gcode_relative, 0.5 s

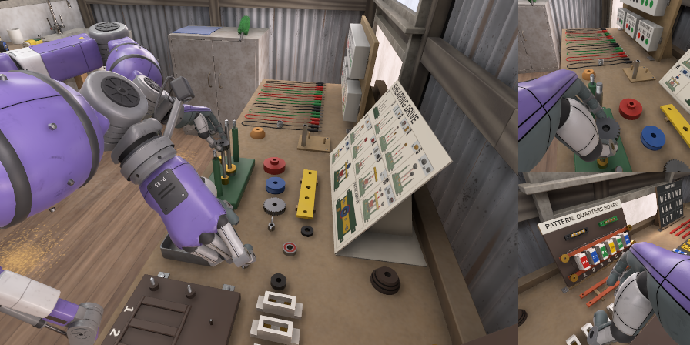R 603 -156 239, 54 18 -82, 31 -95 0, 25, tips 16 19 106, 16 74 108, 6 44 74, -10 40 66. L 550 250 154, 56 -13 -82, -22 -97 0, 18, tips 15 -24 124, 14 -70 125, 6 -45 63, -10 -43 56. Base. Camera 606 -421 529, 5 82 -58, 100 -6 0

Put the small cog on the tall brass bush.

T1 G91 G1 X0.0 Y0.0 Z0.0 A0.0 B0.0 C0.0 S25.0
T2 G91 G1 X0.3 Y0.2 Z-14.7 A0.0 B0.0 C0.0 S2.9
